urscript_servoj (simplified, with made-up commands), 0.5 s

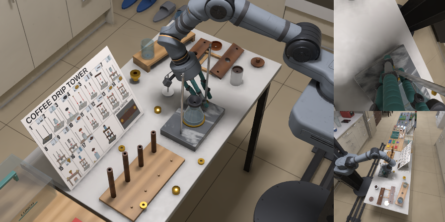R joints 5 -24 63 82 -18 73 72, 494 89 54, -45 -12 -89, -86 -23 46, 38. Torso joints 770. Base. Camera -74 1192 1369, 37 -55 -74, -83 -56 0
servoj([0.0909, -0.4167, 1.0971, 1.4376, -0.3213, 1.2802, 1.2540])
rq_move(179)
set_torso([0.770])
set_base([0.000, 0.000, 0.0000])

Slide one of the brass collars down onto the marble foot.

servoj([0.0779, -0.3973, 1.1007, 1.3914, -0.3450, 1.3357, 1.2320])
rq_move(180)
